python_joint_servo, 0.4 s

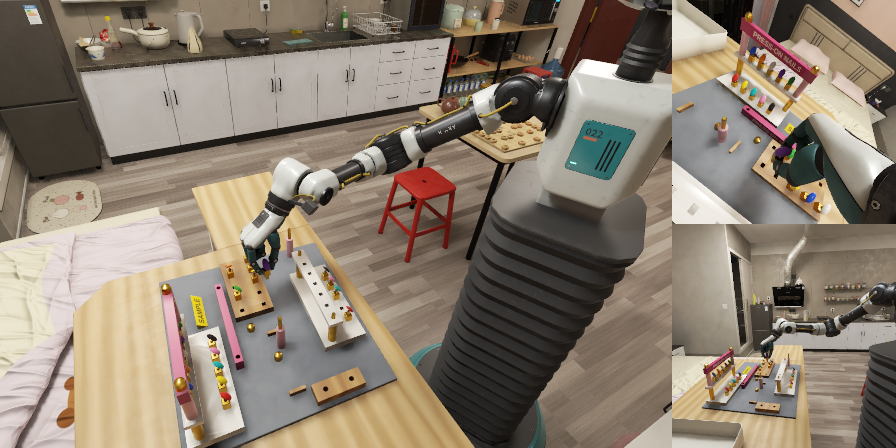R joints 10 52 88 45 -62 24, 488 -534 149, 5 14 -99, 93 -36 0, 3, tips 15 34 124, 16 59 125, 6 44 66, -10 40 58, -21 41 52. Torso joints 452. Base. Camera 949 -52 801, -66 -42 -62, -57 82 5
arm.servo_j([0.175, 0.900, 1.541, 0.787, -1.076, 0.413])
arm.gripper.move(0.003)
arm.move_thumb(0.015, 0.034, 0.124)
arm.move_index(0.016, 0.059, 0.125)
arm.move_middle(0.006, 0.044, 0.066)
arm.move_ring(-0.010, 0.040, 0.058)
arm.move_little(-0.021, 0.041, 0.052)
torso.move(0.452)
base.move(0.000, 0.000, 0.000)

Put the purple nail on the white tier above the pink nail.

arm.servo_j([0.144, 1.071, 1.521, 1.406, -1.125, -0.324])
arm.gripper.move(0.000)
arm.move_thumb(0.016, 0.048, 0.120)
arm.move_index(0.018, 0.046, 0.120)
arm.move_middle(0.006, 0.045, 0.063)
arm.move_ring(-0.010, 0.043, 0.056)
arm.move_little(-0.022, 0.042, 0.051)
